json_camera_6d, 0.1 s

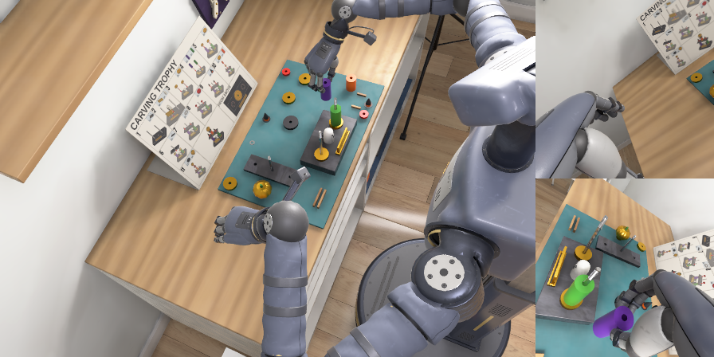R 166 -275 1433, 13 45 88, -70 68 -24, 23, tips 15 28 124, 24 67 126, 6 66 125, -10 40 58, -21 40 53. L -31 115 1024, 13 45 88, 90 32 -30, 96, tips 15 12 123, 21 -106 124, 4 -106 125, -13 -107 122, -28 -104 102. Base. Camera 2114, -13 -45 -88
{"right": {"position": [0.166, -0.275, 1.433], "rotation": [0.704, 0.584, -0.403, -0.697, 0.677, -0.237], "gripper": 0.023, "thumb": [0.015, 0.028, 0.124], "index": [0.024, 0.067, 0.126], "middle": [0.006, 0.066, 0.125], "ring": [-0.010, 0.040, 0.058], "little": [-0.021, 0.040, 0.053]}, "left": {"position": [-0.031, 0.115, 1.024], "rotation": [0.412, -0.836, 0.363, 0.901, 0.316, -0.296], "gripper": 0.096, "thumb": [0.015, 0.012, 0.123], "index": [0.021, -0.106, 0.124], "middle": [0.004, -0.106, 0.125], "ring": [-0.013, -0.107, 0.122], "little": [-0.028, -0.104, 0.102]}, "base": [0.000, 0.000, 0.000]}

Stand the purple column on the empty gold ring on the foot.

{"right": {"position": [0.134, -0.265, 1.391], "rotation": [0.705, 0.583, -0.404, -0.697, 0.677, -0.237], "gripper": 0.009, "thumb": [0.016, 0.039, 0.121], "index": [0.023, 0.061, 0.124], "middle": [0.006, 0.061, 0.123], "ring": [-0.010, 0.041, 0.058], "little": [-0.021, 0.041, 0.052]}, "left": {"position": [-0.032, 0.115, 1.024], "rotation": [0.412, -0.836, 0.363, 0.901, 0.316, -0.297], "gripper": 0.096, "thumb": [0.015, 0.012, 0.123], "index": [0.021, -0.106, 0.124], "middle": [0.004, -0.106, 0.125], "ring": [-0.013, -0.107, 0.122], "little": [-0.028, -0.104, 0.102]}, "base": [0.000, 0.000, 0.000]}
